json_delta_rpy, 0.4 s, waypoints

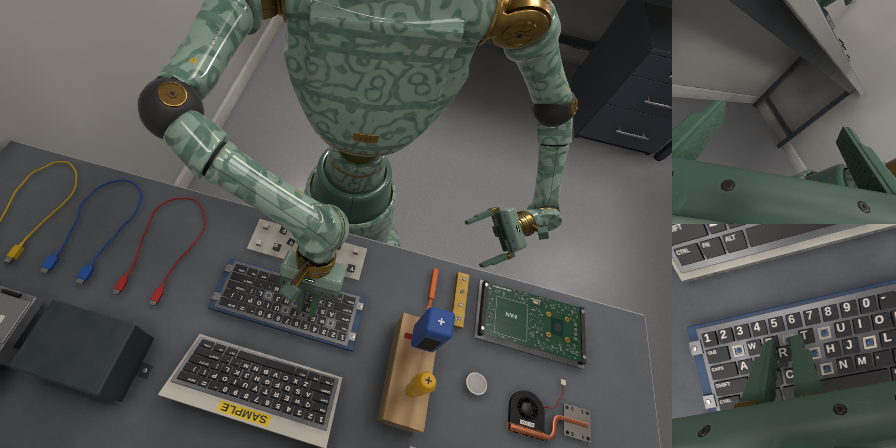R 548 -90 897, 35 -7 -93, -19 -98 0, 15. L 281 331 747, 46 -88 -9, -74 -44 51, 110. Base. Camera 786 -64 1658, -49 2 -87, -8 99 7

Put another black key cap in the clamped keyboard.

{"right": {"position": {"x": 9.8, "y": -6.4, "z": -4.7}, "grip": 0.00}, "left": {"position": {"x": -0.2, "y": 0.0, "z": 0.1}}, "base": {"forward": 0.1, "left": 0.0, "turn_left": 0.0}}
